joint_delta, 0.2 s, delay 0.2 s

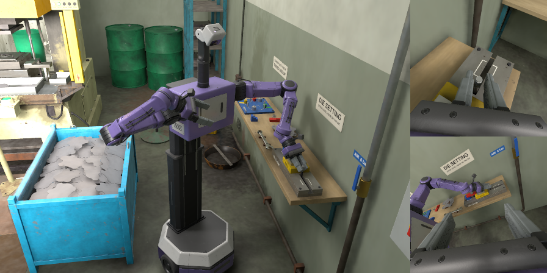R joints 137 102 85 129 118 83 -31, 357 -241 415, 36 82 -44, 80 -51 -31, 94. L joints 96 57 64 117 9 53 69, 592 181 85, 79 -16 -59, -21 -98 -1, 23. Torso joints 789. Base. Camera 1343 -1134 1018, -66 59 -47, 66 75 1

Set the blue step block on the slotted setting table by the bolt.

L507503500505509503493499 B500500500
